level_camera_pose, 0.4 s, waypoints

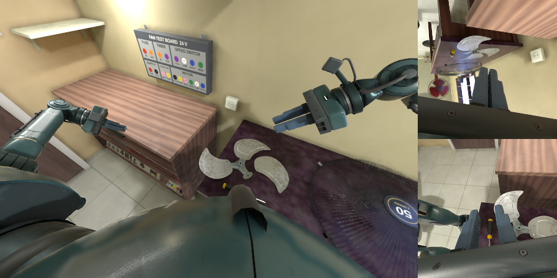R 189 258 281, -75 64 15, 19 0 98, 24. L -378 435 444, 84 54 8, 13 -34 93, 2. Base. Head 11 49. Camera 1396, 0 75 66, 100 0 0
R547565320425564515519500598024 L405609361584554508513466593002 B500500500 E500500

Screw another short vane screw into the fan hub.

R547564320425564515519500598024 L406609361584554508513466593000 B498514571 E500499
